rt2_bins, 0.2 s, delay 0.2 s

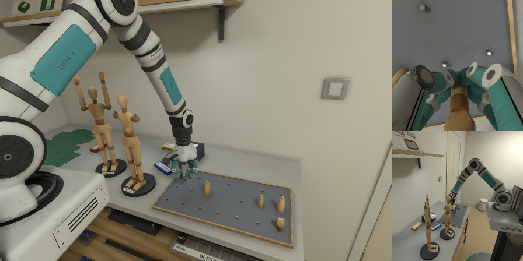R 528 -157 82, 0 0 -100, 97 23 0, 13, tips 0 -13 147, 14 -5 146, 9 13 147, -8 12 147, -13 -4 147. Camera -141 -408 600, 88 26 -41, 26 -96 -4

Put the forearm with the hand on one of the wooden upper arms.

0 125 104 142 128 128 128 255 128 128 128 128 128 128 128 128 128 128 127 127 128 128 128
